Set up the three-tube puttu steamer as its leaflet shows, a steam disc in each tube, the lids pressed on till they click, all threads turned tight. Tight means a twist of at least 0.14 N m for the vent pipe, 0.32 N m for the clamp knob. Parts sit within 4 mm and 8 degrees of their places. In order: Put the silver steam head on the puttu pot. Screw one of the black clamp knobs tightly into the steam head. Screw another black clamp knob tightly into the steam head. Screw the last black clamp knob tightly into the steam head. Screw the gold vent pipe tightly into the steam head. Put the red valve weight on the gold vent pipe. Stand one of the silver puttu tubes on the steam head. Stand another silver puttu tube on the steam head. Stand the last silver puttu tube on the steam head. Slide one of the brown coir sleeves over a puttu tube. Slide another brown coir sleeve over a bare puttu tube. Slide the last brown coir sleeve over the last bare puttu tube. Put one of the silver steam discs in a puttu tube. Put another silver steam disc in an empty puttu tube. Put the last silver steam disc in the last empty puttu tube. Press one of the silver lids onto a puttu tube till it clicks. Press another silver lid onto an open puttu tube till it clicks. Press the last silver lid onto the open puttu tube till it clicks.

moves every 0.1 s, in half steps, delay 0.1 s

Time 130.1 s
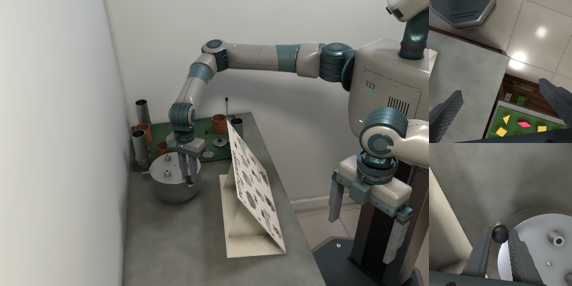C535 R468730519500600500418500557026e498647598 L571666390500600500558500418128e650611360

R503498501500658500500
R503498501500658500500
R503498501502658499500e498504494
R503498501502658499500
R503498501502658499500
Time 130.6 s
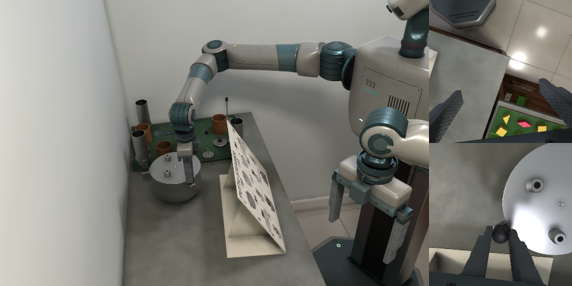C535 R468730519500600500511500599026e498648598 L571666390500600500558500418128e650610360

R503498501502656499500
R504498501502656499500e498504494
R504498499502656499500
R504498499502632499500
R504498499502586499500
